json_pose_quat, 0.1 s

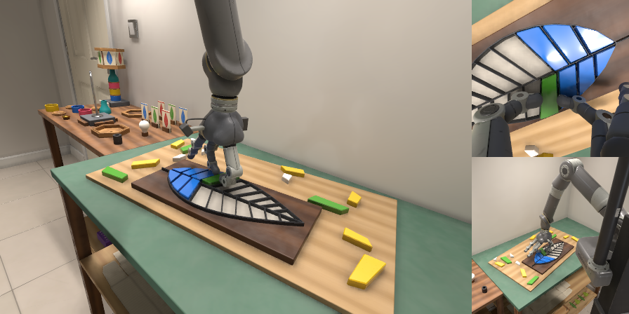R 506 261 44, -1 4 -100, -21 98 4, 23, tips 0 -25 159, 30 123 158, 0 21 161, -30 125 156. Base. Camera 356 -275 339, 31 87 -39, 95 -31 6
{"arm": {"position": [0.506, 0.261, 0.044], "rotation": [0.003, 0.104, -0.994, -0.022], "gripper": 0.023, "thumb": [0.000, -0.025, 0.159], "index": [0.030, 0.123, 0.158], "middle": [0.000, 0.021, 0.161], "ring": [-0.030, 0.125, 0.156]}, "base": [0.000, 0.000, 0.000]}

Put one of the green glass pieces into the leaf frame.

{"arm": {"position": [0.506, 0.261, 0.043], "gripper": 0.008, "thumb": [0.000, -0.026, 0.159], "index": [0.030, 0.124, 0.158], "middle": [0.000, 0.020, 0.161]}}
